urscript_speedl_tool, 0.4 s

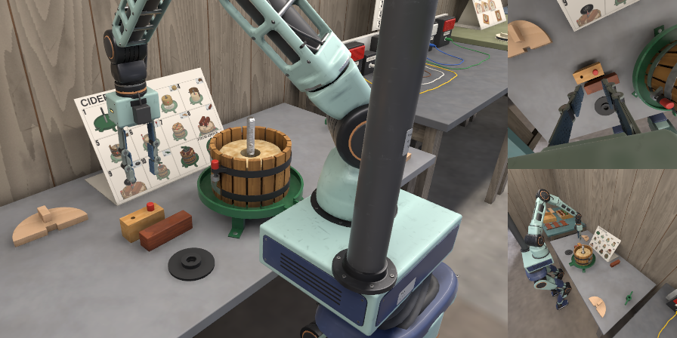R -253 495 878, 0 100 -1, 79 0 61, 44. Base. Camera 671, 0 49 87, 100 -1 0

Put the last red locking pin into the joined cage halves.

speedl(in_tool([0.026, 0.027, 0.120, 0.00, -0.02, 0.86]), a=5)
rq_move(173)
set_base([0.000, 0.000, 0.000])
